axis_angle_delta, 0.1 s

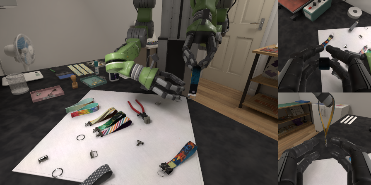R 561 52 159, 0 95 -31, 100 0 0, 26, tips 18 -21 146, 18 21 146, -18 21 146, -18 -21 146. L 579 98 262, 67 0 -75, 0 -100 0, 3, tips 18 10 146, 18 -9 146, -18 -10 147, -18 10 147. Base. Camera 1100 56 414, -86 -24 -46, -27 96 0

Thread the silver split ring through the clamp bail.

right position: 0.4 1.9 0.0; rotation: 0.46 0.88 0.12 0.1; gripper: 1.9; thumb: 0.0 0.3 0.0; index: 0.0 -0.4 0.0; middle: 0.0 -0.3 0.0; ring: 0.0 0.5 0.0
left position: 0.0 0.0 0.0; gripper: 0.2; index: 0.0 0.0 0.0; middle: 0.0 0.1 -0.1; ring: 0.0 -0.1 -0.1
base: 0.0 0.0 0.0
